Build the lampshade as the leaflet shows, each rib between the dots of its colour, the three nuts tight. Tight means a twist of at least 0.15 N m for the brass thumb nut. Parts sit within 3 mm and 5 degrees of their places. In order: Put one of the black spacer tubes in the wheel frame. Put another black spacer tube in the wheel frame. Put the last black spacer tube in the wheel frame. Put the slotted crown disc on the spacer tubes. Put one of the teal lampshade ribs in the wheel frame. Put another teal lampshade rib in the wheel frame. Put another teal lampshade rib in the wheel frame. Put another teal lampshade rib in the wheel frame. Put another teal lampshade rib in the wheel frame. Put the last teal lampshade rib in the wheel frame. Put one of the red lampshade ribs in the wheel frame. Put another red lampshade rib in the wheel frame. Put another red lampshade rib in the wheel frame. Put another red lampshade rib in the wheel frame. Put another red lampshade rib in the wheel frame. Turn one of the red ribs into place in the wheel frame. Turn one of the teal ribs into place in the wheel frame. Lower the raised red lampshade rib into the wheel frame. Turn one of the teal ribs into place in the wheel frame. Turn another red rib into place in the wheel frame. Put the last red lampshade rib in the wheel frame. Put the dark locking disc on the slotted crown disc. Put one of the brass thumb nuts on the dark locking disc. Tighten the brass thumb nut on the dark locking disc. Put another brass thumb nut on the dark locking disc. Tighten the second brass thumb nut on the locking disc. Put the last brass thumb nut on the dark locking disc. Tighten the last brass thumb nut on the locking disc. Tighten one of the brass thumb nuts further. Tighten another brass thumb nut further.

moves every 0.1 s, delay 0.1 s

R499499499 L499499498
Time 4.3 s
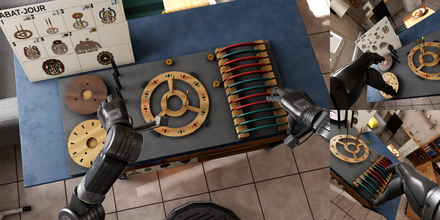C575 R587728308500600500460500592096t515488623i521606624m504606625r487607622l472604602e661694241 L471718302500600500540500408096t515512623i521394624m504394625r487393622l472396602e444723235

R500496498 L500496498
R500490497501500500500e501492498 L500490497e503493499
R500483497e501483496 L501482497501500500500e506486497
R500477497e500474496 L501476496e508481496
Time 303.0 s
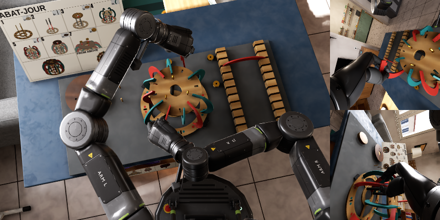C575 R499747300507581558406486530021t515529624i523565626m506565625r490540565l479539559e593720293 L513724359511594532405500532000t515459623i523449624m506447625r490457556l478458551e451692288

R525511496523487495500e529511499
R527513496523486495500
R526513496523486495500
R525514497523487495500
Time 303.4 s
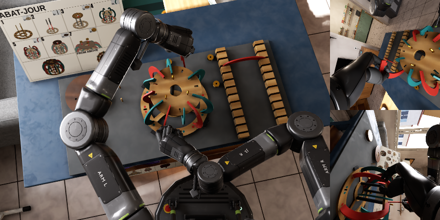C575 R509750299499558581401487507022t515528624i523565626m506565626r490540566l478539559e606723292 L513724359511594532405500532000t515459623i523449624m506447625r490457556l478458551e451692288

R522515500523487495500
R517514502521488495500e523494501
R510509502513492497500
R504503501
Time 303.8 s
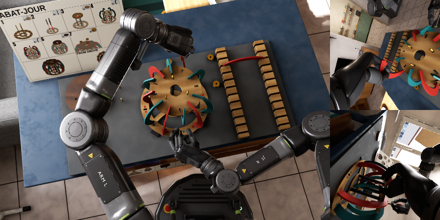C575 R516756300486531594401496486022t515528624i523565626m506565626r490540566l478539559e615721292 L513724359511594532405500532000t515459623i523449624m506447625r490457556l478458551e451692288

hold
R501499499
hold
hold
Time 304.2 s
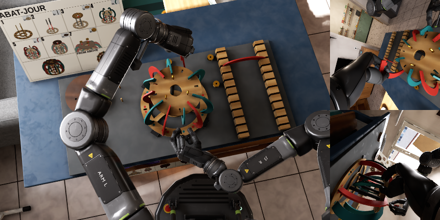C575 R516756300485529594401496485022t515528624i523565626m506565626r490540566l478539559e615721292 L513724359511594532405500532000t515459623i523449624m506447625r490457556l478458551e451692288

hold
R501500506
R501502513500499500500
R501503516
R501503514
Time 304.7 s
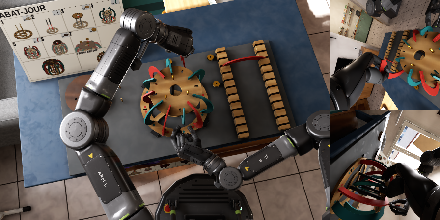C575 R516757304484529594401496485022t515528624i523565626m506565626r490540566l478539559e617720293 L513724359511594532405500532000t515459623i523449624m506447625r490457556l478458551e451692288

R501502512
R501502510e502495502 Li500501500
R501501506
Rt500504500i500495500m500497500
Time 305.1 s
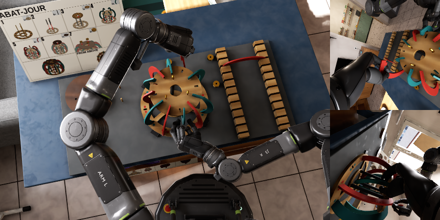C575 R516758309484530594401496485022t515528624i523565626m506565626r490540566l478539559e618719293 L513724359511594532405500532000t515459623i523449625m506447625r490457556l478458551e451692288

Rt500506500i500493500m500495500
R501499499i500493500m500495500
Rt500505500i500493499m500494500
Rt500505500i500493499m500494500
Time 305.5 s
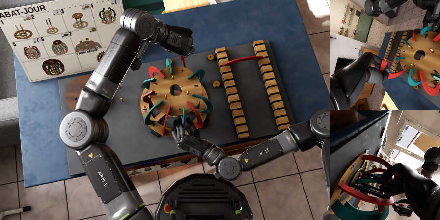C575 R516758309484530594401496485010t515534624i523558626m506560626r490540566l478539559e618719293 L513724359511594532405500532000t515459623i524449625m506447625r490457556l478458551e451692288

Rt500505500i500494500m500494500
Rt500505500i500496500m500494500
Rt500504499i500498499m500498499
Rt501511496i499496497m500496497r500501498l501500498
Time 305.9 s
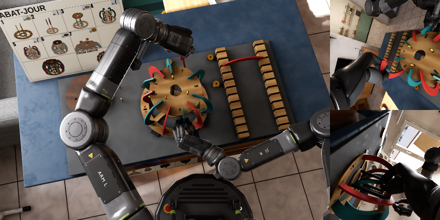C575 R516758309484530594401496485002t515536625i524553626m506554626r490540566l478539559e618719293 L513724359511594532405500532000t515459623i524449625m506447625r490457556l478458551e451692288

Rt502517493i498493497m500494496r500500497
Rt502517493i498492497m500493496r500500497l501500497
Rt502517494i498490497m499492496r500500497
Ri498490496r500500497l501500498
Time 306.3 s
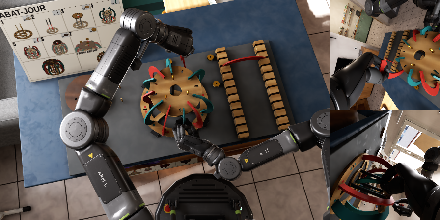C575 R516758309484530594401496485000t515539624i524553626m507554625r490540563l479539557e618719293 L513724359511594532405500532000t515459623i524449625m506447625r490457556l478458551e451692288

R501498499r500500497l500500498
R501494498498500500500r500500497l500500498
R501491497495500500500
R501488495491500500500r500501497l500501498
